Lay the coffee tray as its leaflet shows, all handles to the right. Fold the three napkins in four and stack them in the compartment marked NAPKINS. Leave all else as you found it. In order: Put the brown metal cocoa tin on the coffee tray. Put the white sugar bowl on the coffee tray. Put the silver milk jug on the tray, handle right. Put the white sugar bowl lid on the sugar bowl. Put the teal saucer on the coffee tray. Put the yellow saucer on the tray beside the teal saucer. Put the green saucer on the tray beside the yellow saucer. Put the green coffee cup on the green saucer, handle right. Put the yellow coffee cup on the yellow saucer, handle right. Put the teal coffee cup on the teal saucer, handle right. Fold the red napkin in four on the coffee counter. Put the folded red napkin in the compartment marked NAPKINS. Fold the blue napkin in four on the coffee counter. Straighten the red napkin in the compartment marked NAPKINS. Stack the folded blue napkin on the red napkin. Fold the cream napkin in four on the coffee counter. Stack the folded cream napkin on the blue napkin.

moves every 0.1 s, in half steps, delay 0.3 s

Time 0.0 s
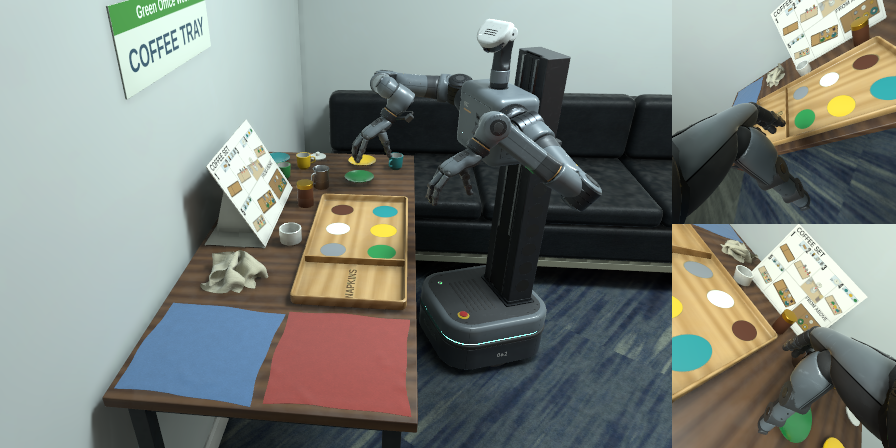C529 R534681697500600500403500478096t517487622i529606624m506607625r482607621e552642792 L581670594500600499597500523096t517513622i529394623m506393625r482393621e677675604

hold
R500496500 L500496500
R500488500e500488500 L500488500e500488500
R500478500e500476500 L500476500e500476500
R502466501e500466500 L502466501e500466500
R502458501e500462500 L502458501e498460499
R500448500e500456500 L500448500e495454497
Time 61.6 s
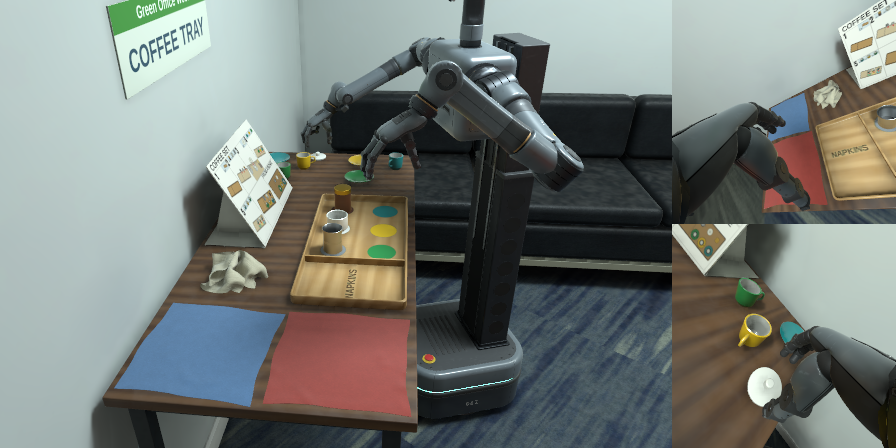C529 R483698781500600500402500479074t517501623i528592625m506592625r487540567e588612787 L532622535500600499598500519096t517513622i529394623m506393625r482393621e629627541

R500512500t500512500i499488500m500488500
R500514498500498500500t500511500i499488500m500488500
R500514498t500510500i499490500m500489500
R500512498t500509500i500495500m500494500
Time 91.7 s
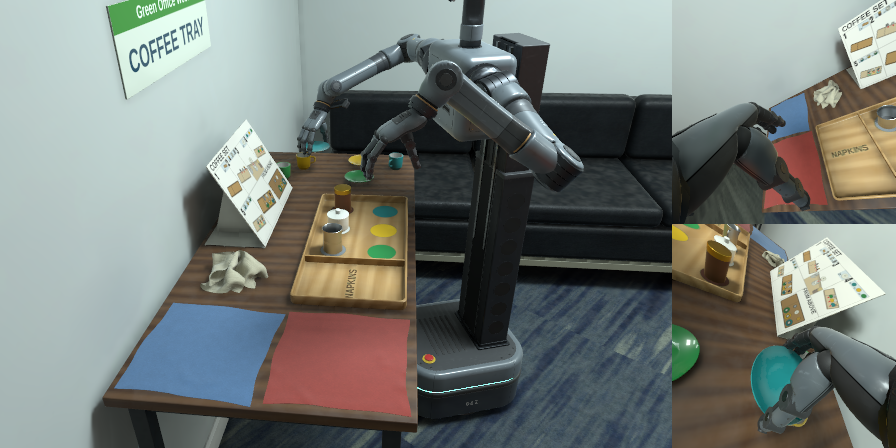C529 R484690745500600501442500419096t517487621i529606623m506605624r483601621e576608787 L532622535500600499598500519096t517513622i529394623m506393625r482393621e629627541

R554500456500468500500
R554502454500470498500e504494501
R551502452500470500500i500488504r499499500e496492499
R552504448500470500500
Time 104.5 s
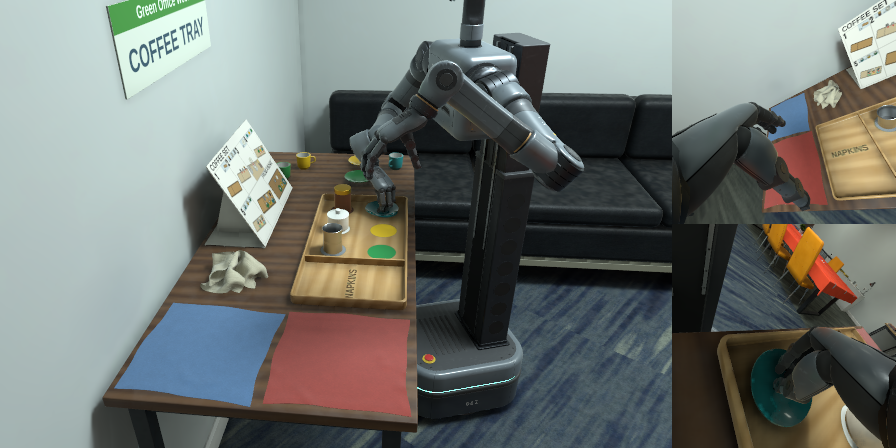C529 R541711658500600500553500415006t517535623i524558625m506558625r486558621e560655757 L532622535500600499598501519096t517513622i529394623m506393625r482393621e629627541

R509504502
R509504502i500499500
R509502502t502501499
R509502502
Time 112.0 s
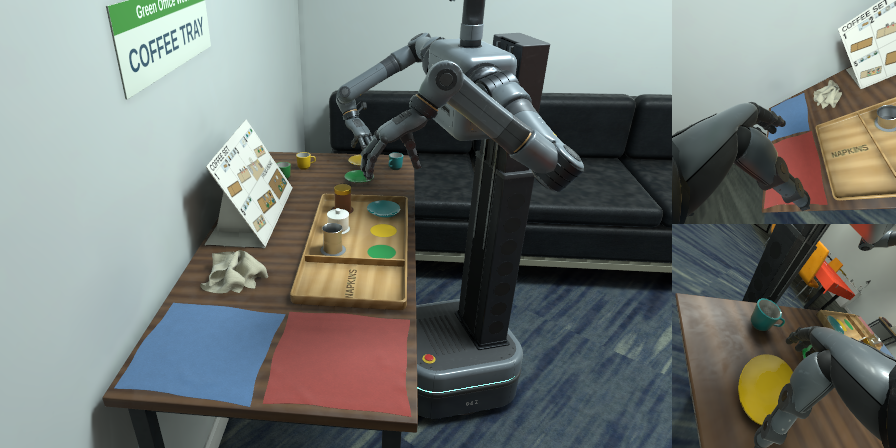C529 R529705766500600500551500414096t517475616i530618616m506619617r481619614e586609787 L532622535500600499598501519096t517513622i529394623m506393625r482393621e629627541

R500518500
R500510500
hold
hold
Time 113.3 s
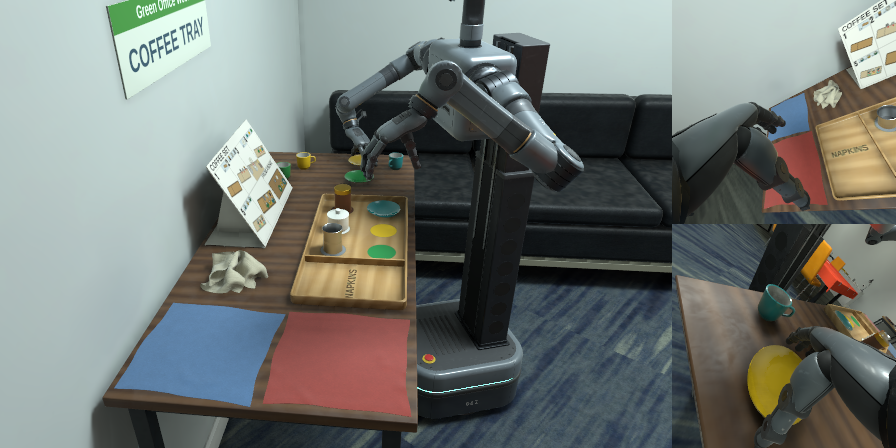C529 R529714766500600501551500414096t517475616i530618616m506619617r481619614e585616786 L532622535500600499598500519096t517513622i529394623m506393625r482393621e629627541

Rt500509504i499492505m500491505r501491505
Rt500512506i499488507m500488507r501488507
Rt500504502i500498501m500500499r500495503
Rt500502500i500500499m500502498r500499501
Rt500503500i500501499
Rt500503500
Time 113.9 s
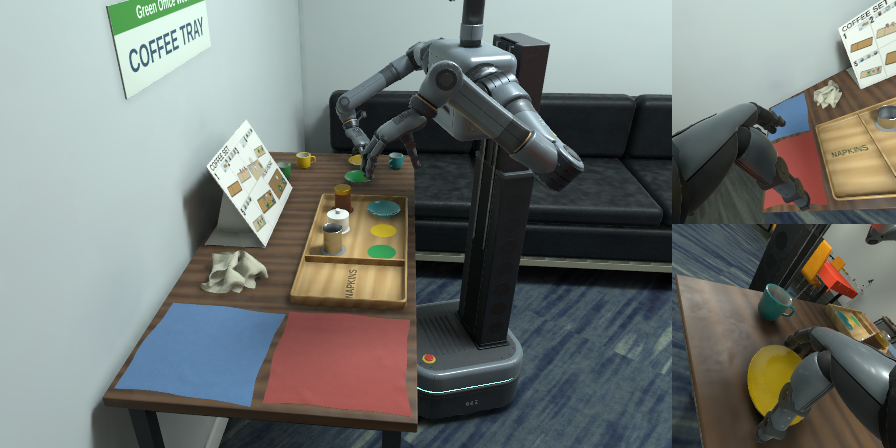C529 R529714766500600501551501414096t517482619i530611621m506612622r482611619e585616786 L532622535500600499598500519096t517513622i529394623m506393625r482393621e629627541

Rt500505501i500497502m500497502r500497501
Ri500497501
R500500500
Rt500502501i500497501m500498501
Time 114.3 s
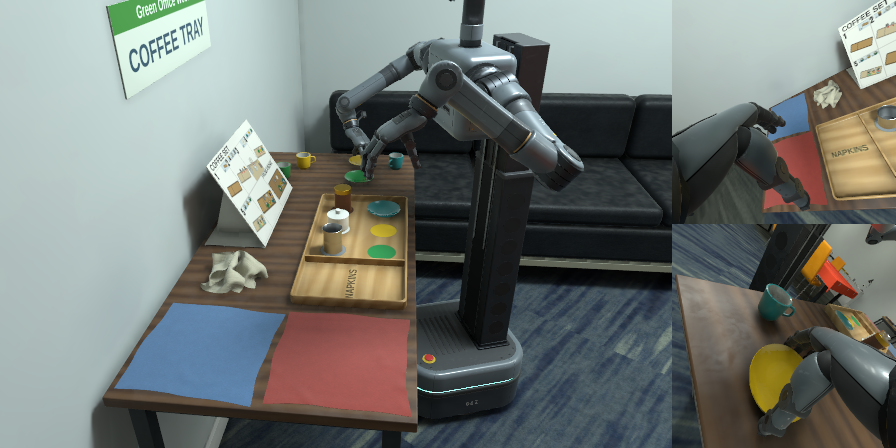C529 R529714766500600501551501414096t517486620i530610621m506614620r482610620e585616786 L532622535500600499598500519096t517513622i529394623m506393625r482393621e629627541

hold
Rr500499500
Rt500503501
Ri500496502m500499501r500498500
hold
Ri500495502m500498501
Rt500503501i500494502r500499500
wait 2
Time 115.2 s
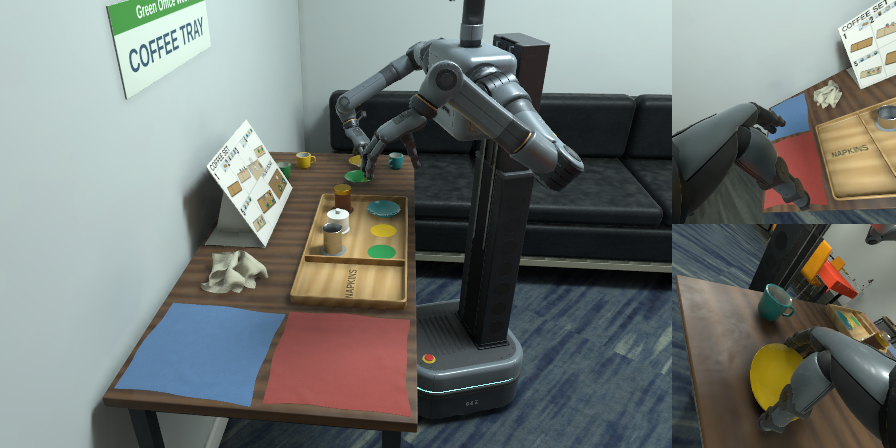C529 R529713766500600500551500414096t517488621i529609622m506609623r482604621e585616786 L532622535500600499598501519096t517513622i529394623m506393625r482393621e629627541

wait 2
R500500502
R500498502
R500494500t500503501i500496502
R500492500t500501500i500497501
R500488500t500499500i500497501m500501500
R500486498i500498501
Rt500504501i500497501m500499500
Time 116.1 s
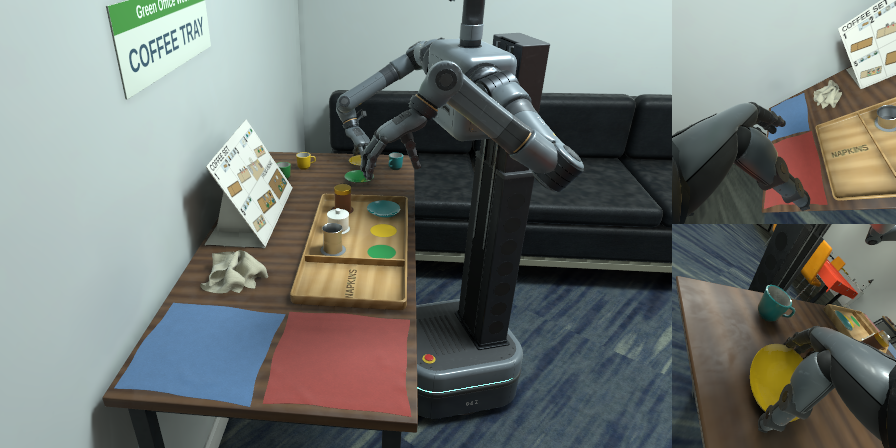C529 R529713766500600501551501414096t517488622i529609622m506609623r482604621e585615786 L532622535500600499598500519096t517513622i529394623m506393625r482393621e629627541

R500496500t501507501i500497501
R500500500t500506502i500496502m500497501r500499500
Rt500507503i499493503m500493502r501493500
Rt500507503i499492503
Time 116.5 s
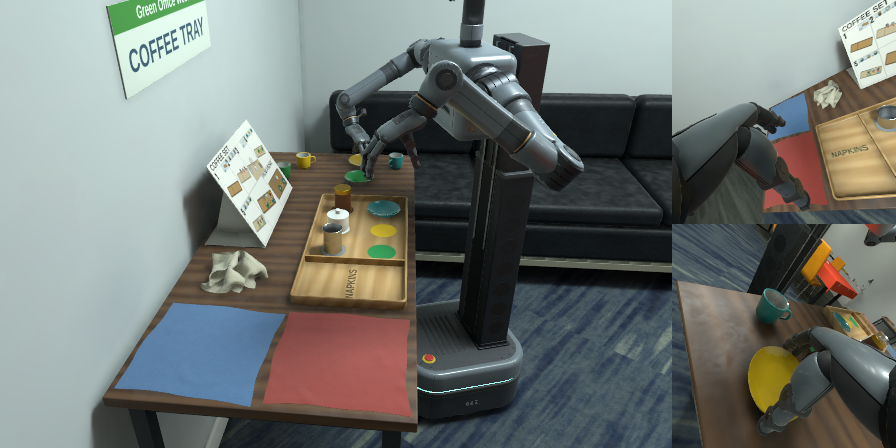C529 R529711766500600501551501414096t517487621i529607623m506609623r482604621e585613787 L532622535500600499598501519096t517513622i529394623m506393625r482393621e629627541

R500506502m500494501
R500512502t500508502
R498514502t500507502i500496501m500496500
R498516502t500506502m500497500
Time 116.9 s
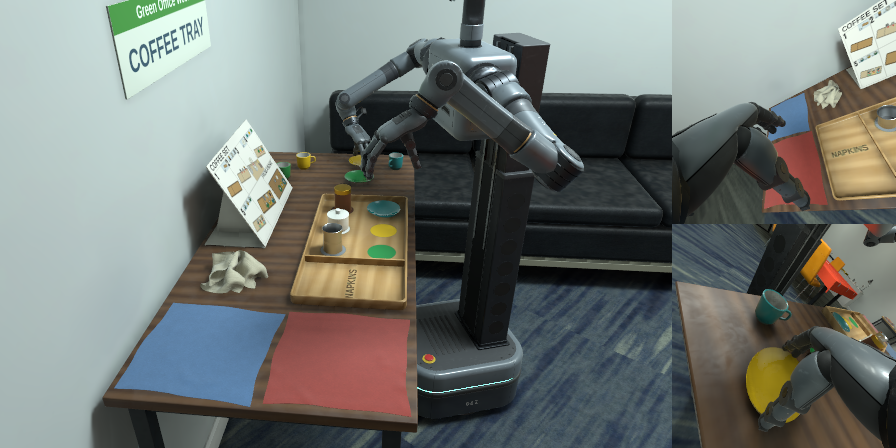C529 R529710766500600501551500414096t517489623i529604624m506606624r483599621e585613787 L532622535500600499598501519096t517513622i529394623m506393625r482393621e629627541

R499516504t500505502i500497501
R499514504
Rt500505502i500498501
Rm500497501
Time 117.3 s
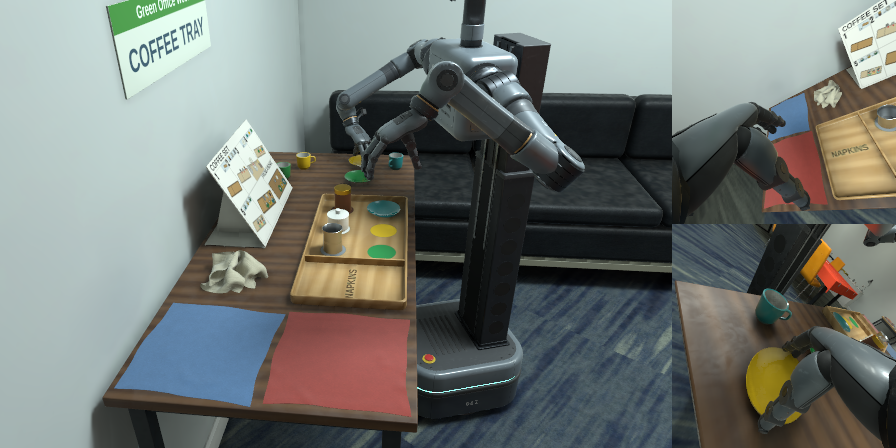C529 R529711765500600500551500414096t517488622i529604624m506606624r483598621e585614787 L533622534499600499598501519096t517513622i529394623m506393625r482393621e629627541

R498500502500500500500
hold
hold
hold
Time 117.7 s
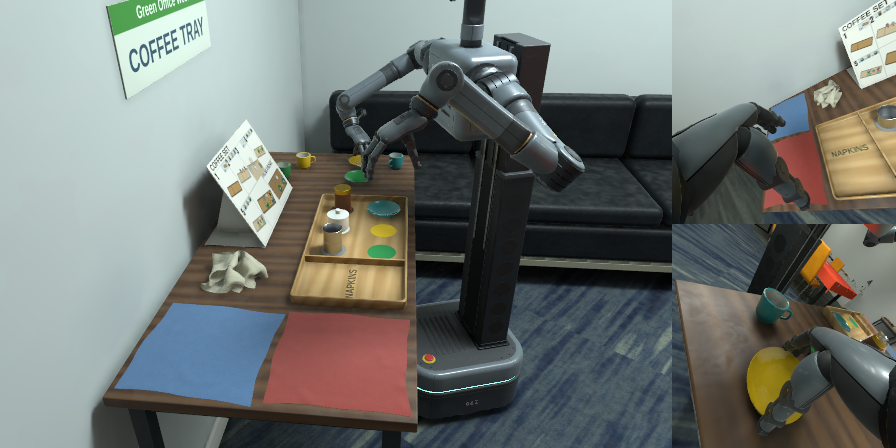C529 R529712765500600500551500414096t517486622i529605624m506607623r483598620e585615786 L533622534500600499598501519096t517513622i529394623m506393625r482393621e629627541

hold
R500500500
hold
hold
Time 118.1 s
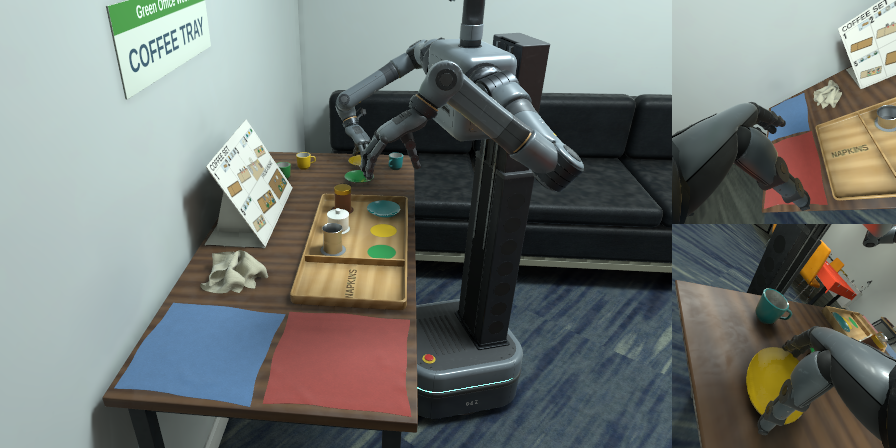C529 R529711766500600500551500414096t517487622i529605624m506606624r483598620e585614787 L532622535500600499598501519096t517513622i529394623m506393625r482393621e629627541

hold
R500500500
hold
R500500500
hold
Rt500504502i500498501m500498501
Rt500502500i500499500m500499500
Rt500499500i500501500m500501500r500501500
hold
